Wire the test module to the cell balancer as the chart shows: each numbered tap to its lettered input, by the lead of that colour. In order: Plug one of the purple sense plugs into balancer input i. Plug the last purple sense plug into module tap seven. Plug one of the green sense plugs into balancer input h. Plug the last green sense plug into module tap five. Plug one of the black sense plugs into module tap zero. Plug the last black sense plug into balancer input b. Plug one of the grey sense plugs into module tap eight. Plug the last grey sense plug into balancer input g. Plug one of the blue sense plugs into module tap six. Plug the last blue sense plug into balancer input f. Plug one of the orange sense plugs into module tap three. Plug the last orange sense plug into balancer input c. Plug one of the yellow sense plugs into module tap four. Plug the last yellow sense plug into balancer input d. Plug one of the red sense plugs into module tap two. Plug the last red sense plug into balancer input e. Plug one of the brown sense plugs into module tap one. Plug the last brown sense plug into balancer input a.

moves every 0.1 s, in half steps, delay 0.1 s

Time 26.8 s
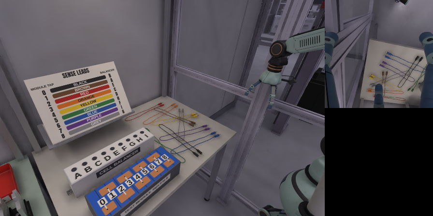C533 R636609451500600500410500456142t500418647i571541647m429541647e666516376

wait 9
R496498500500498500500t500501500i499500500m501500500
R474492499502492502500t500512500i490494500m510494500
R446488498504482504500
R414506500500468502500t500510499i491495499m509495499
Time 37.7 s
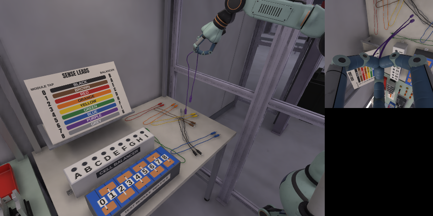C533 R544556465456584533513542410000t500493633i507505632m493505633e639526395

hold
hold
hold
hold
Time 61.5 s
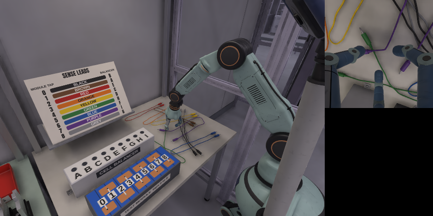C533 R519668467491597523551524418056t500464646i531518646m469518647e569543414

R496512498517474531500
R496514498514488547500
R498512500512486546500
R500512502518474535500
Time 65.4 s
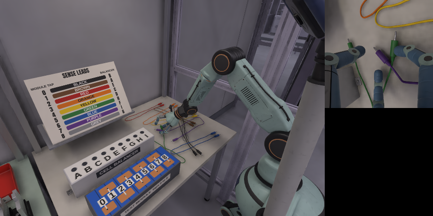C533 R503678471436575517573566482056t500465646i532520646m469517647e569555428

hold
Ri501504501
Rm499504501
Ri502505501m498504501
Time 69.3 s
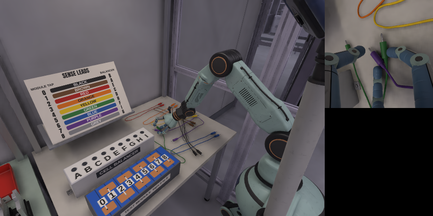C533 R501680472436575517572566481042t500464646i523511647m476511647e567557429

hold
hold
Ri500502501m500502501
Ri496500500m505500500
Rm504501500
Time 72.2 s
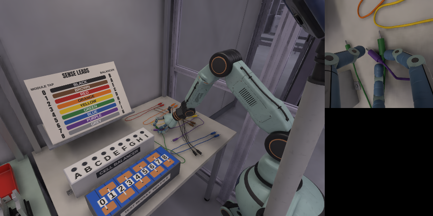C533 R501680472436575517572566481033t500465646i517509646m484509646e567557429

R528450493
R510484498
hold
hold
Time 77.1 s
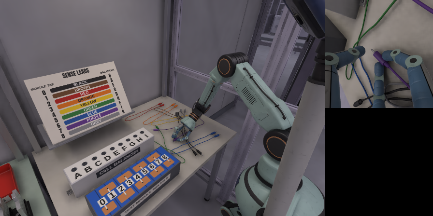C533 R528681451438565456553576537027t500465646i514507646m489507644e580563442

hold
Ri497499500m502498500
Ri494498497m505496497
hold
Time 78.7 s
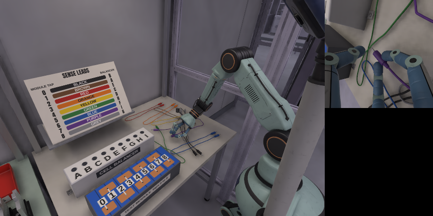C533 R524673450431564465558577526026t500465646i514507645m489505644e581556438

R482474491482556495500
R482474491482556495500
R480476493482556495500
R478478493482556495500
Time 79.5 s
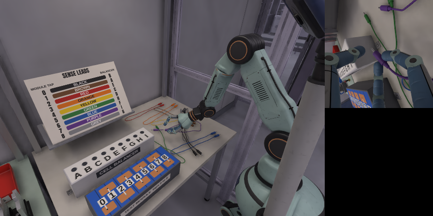C533 R515662448425566511554569451026t500465646i514507645m489505644e579540419

R476482493476556501500
R476482493476554503500
R478482493476552503500
R478482493474552505500
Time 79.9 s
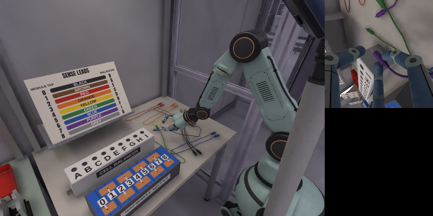C533 R510658447433568528526558423026t500465646i514507645m489505644e577535409

R478482493474552509500
R478484493472552509500
R478486495470550511500
R480486495471550513500
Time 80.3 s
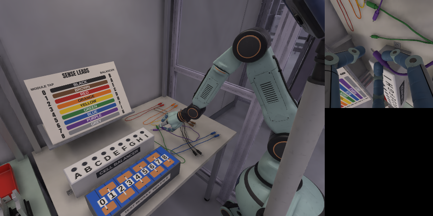C533 R506655446442572538489540409026t500465646i514506645m489505644e575533402

R480486497469548513500
R480488497466544511500
R478488497466538507500
R480488497470520501500
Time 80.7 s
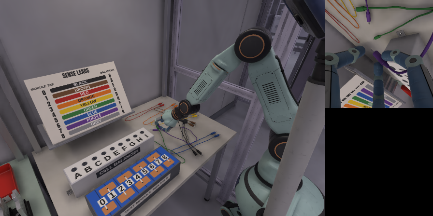C533 R501652445449576540455516412026t500465646i514506645m489505644e575531399

R484490499474502495500
R482488499476494495500
R482488499478494493500
R486490499478498491500
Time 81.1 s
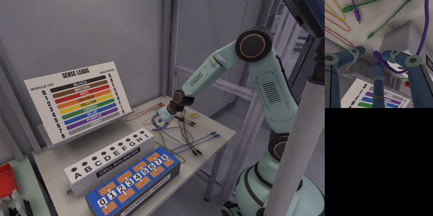C533 R497650444452584526452499412026t500465646i514506645m489505644e576531399

R482488499470508495500
R476488497462520504500
R474488495460532512500
R478490497463540516500
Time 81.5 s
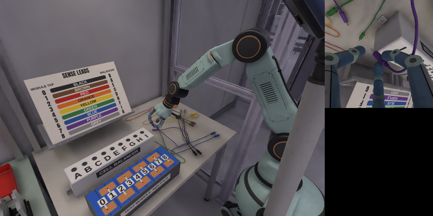C533 R493648443454588509444479420026t500465646i514506645m489505644e575533402

R480492495465544516500
R478492495465546516500
R478492495465546516500
R476492495463546516500
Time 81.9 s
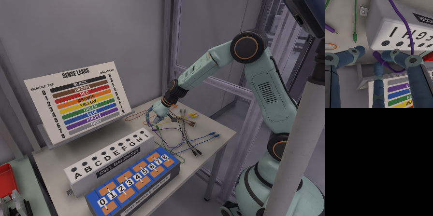C533 R488646441446584503426454452026t500465646i514506645m489505644e574534404

R474494493461546516500
R470500493463542516500
R470512493470532511500
R476520495480520507500
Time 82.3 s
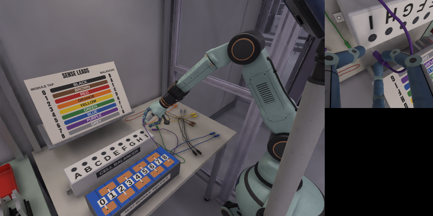C533 R481645440437578500423437493026t500465646i514506645m489505644e573535405

R486514497490510502500
hold
hold
R500500500500498502500
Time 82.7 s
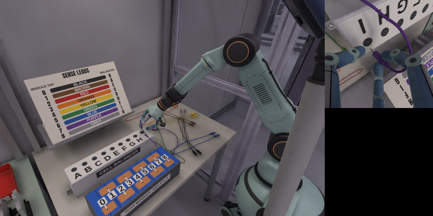C533 R479648439436577499423436502026t500465646i514506645m489505644e570538406

R500500500
hold
hold
hold
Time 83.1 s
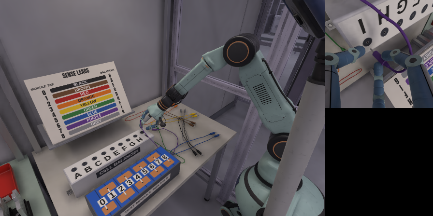C533 R479647439435576499424435502026t500465646i514506645m489505644e570538406

hold
hold
hold
hold
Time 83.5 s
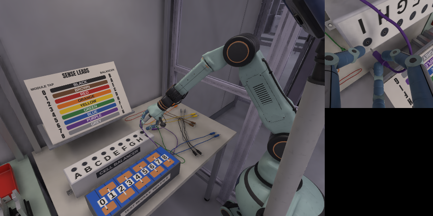C533 R479647439435576499424435502026t500465646i514506645m489505644e570538406

hold
hold
hold
hold
hold
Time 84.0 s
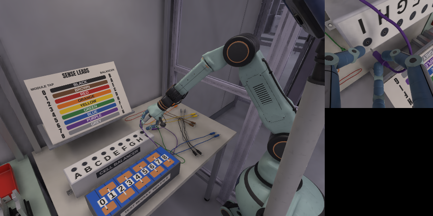C533 R479647439435576499424435502026t500465646i514506645m489505644e570538406

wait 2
R506508494492510504500
R510516490484516509500
R508512494488512507500
hold
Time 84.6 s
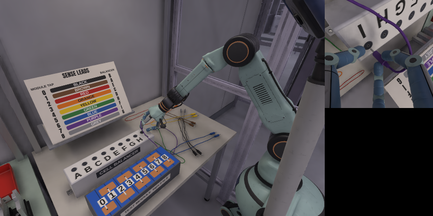C533 R480649438433574498426433510026t500465646i514506645m489505644e570538407

hold
R502502498502498500500
R502506498
R500510500
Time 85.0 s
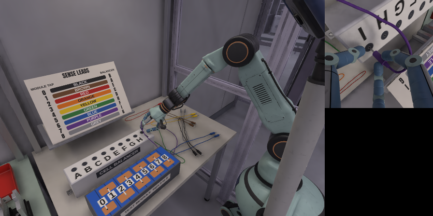C533 R480650438432573499427432512026t500465646i514506645m489505644e570538407

R500512500
R500514500
R500516500
R500518500t500497501
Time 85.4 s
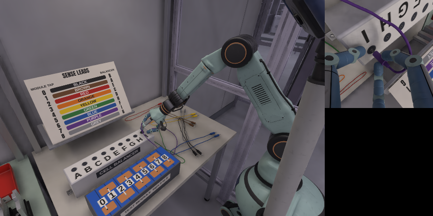C533 R480652438432573499427432511025t500466646i514506645m489506644e569539408

R500522500t500493502
R498524500t500490503
R496522502t500489503m504498498
R494522502t500489503i495499498m504498498
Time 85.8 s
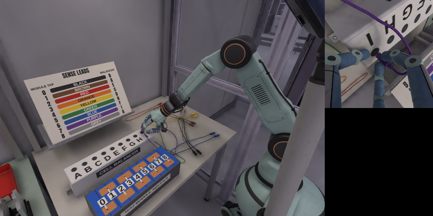C533 R481654438432573499427432511019t500474643i513506645m490507643e568540408

Rt500489503i495499498
R492510502t500490503
R490500502i497499499m503499499
Ri497499499m502499499
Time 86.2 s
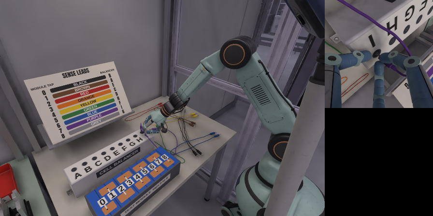C533 R481655438432574499427433512012t500476641i509505643m493505642e568540408

R494502502t500490504m502499499
Rt500489503i497500498
Ri496499498m503499498
Rm503499498
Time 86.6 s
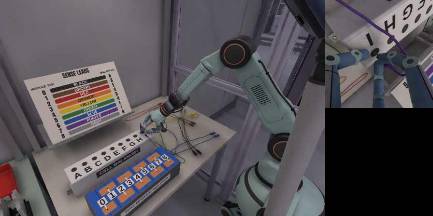C533 R481654438432574499427433511012t500473642i508504642m494503641e568540408

Rt500490503
Ri505504503m495504503
hold
Ri505504503m495504503
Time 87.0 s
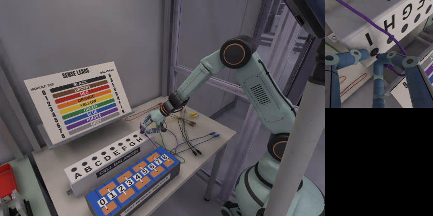C533 R481654438432573499427433511013t500472642i508503642m494503641e568540408

Ri505504503m495505503
Ri505503502m496505503
Ri505503502m495504503
Rm495502502
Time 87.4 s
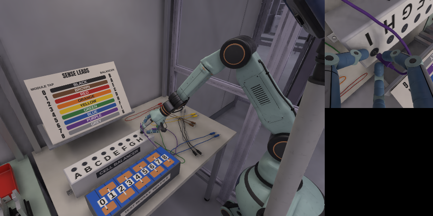C533 R481654438432573499427433511023t500472642i514508646m488508644e568540408

Ri501501500m496501502
hold
Rt500490503
hold
hold
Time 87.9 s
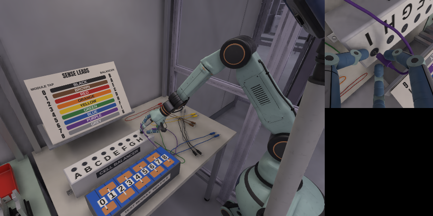C533 R481654438432573499427433511028t500472642i516510647m483510647e568540408

R494494500
R494482500
R496484500t500492503
Rt500496502
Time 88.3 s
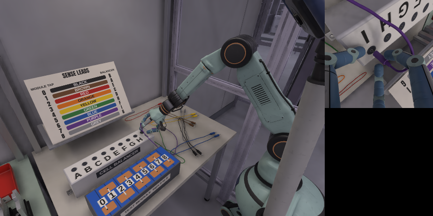C533 R480651438432573499427433512034t500464645i516510647m483510647e568539407

Rt500500502
Rt500502501
Rt500499500i497499500m503499500
Rt500502500i494497498m506497498
hold
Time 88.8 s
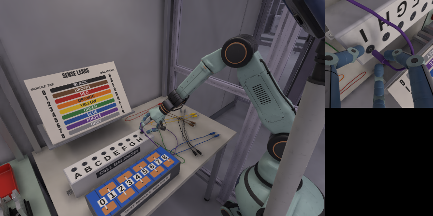C533 R480651438432573499427432511033t500463647i515509647m484509647e569539407

Ri495496497m506496497
Ri495496497m505497497
Rm505497497
Ri495499498
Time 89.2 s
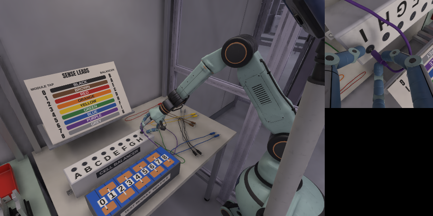C533 R480651438432573499427432511026t500465647i513506645m488506645e569539407

Rm504499498
hold
hold
hold
R498506500
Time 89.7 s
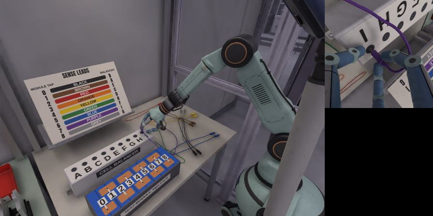C533 R480651438432573499427432511026t500465647i513506645m488506645e569539407

R496512500
R496516500
R498518500t500497500
R498516500t500492501
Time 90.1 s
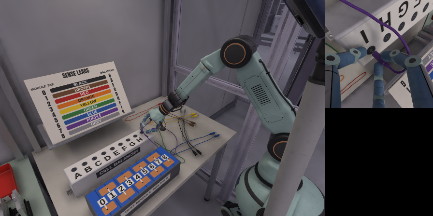C533 R480652438432573499427432511023t500469646i512506645m488506644e568540408

Rt500489503
R496502500t500489503
R496492500i497500499
R496492500t500489502m503500499
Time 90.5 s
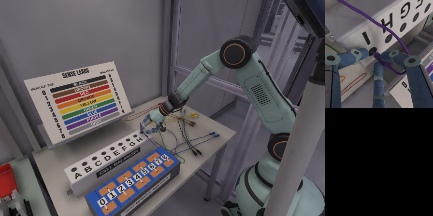C533 R480653438432573499427433511021t500470645i512505644m488505644e568540408

hold
Rt500496501
Rt500497502
hold
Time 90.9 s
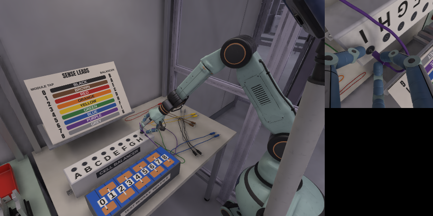C533 R479652438432573499427433511023t500465646i511505644m489505644e568540408

R498500500
R498486500
R498466500t500495501
R498454500t500500499
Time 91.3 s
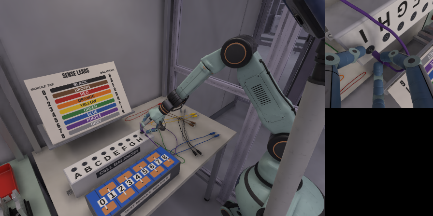C533 R479651438432573499427433511024t500464647i511505644m489505644e569539407

R500454500i498500499
R500470500
R500488500t500501500
hold
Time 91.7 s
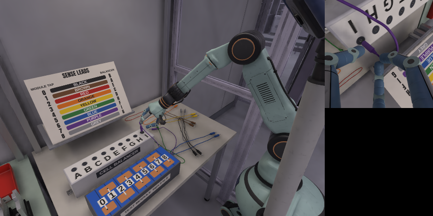C533 R479642438432573499427432511022t500464646i508505643m491506643e573535404

hold
hold
Rt500490501
Rt500492501
Rt500491501
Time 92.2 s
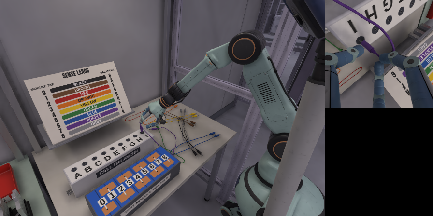C533 R479642438432573499427433511024t500459647i508505643m491506643e573535404

Rt500491500
Rt500491500
Rt500491500
Rt500491500
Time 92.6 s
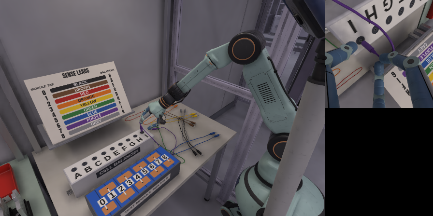C533 R479642438432573499427433511032t500449648i508505643m491506643e573535404

Rt500491499
Rt500491499
Rt500491499
Rt500491498
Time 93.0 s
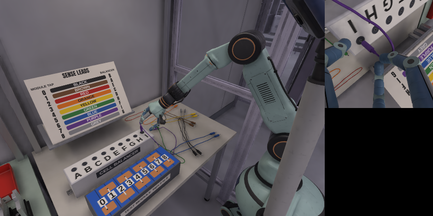C533 R479642438432573499427433511039t500438647i508505643m491506643e573535404

Rt500491498
Rt500491498
Rt500492498
Rt500494498
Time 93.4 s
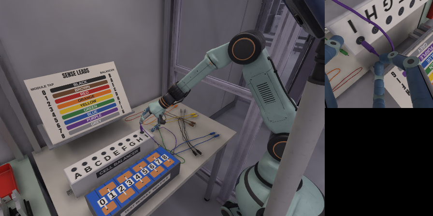C533 R479642438432573499427433511046t500426645i508505643m491506643e573535404

Rt500495499
hold
R510500500t500498500
R524500501t500497500
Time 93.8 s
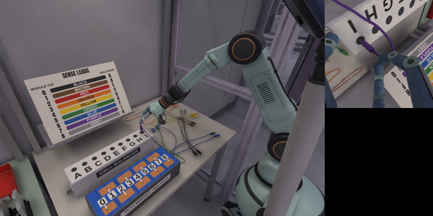C533 R479642438432573499427433511050t500420643i508505643m491506643e573535404

R524498501
Rt500497499
R502502500t500496499
hold
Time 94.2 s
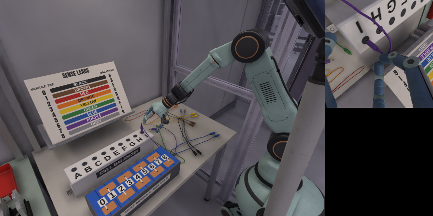C533 R483642438432573499427432511053t500417643i508505643m491506643e575533404

Rt500506502i499499500m499500501
Rt500510504i506503503m494503503
Rt500510503
Rt500511503m495503502
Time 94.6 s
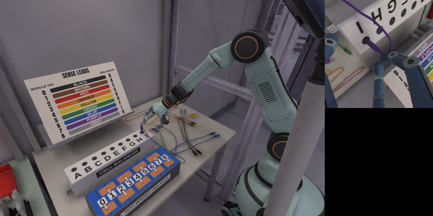C533 R483642438432573499427432511053t500422645i510506644m488507645e575534404

Rt500512502i505503502m496502501
Rt500512502
Rt500512502
Rt500512501
